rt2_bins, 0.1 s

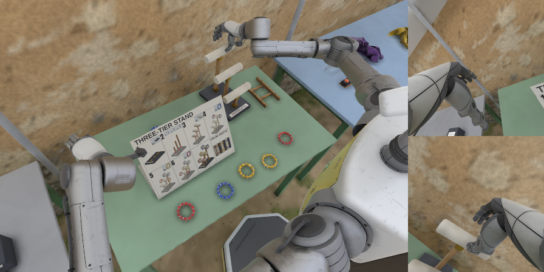R 767 -358 332, 33 -5 -94, 93 -14 34, 56, tips 13 15 134, 25 87 136, 7 87 135, -11 87 132. L 681 380 377, 37 0 -93, -93 0 -37, 104, tips 9 10 133, 25 -112 135, 6 -113 135, -11 -113 131. Base. Camera 217 466 1038, 33 -45 -83, -77 -64 4

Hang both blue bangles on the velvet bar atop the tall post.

0 128 128 128 128 128 128 117 128 128 128 128 128 128 128 128 128 128 128 128 128 128 128 128 128 128 0 128 128 128 128 128 128 128 128 128 128 128 128 128 128 128
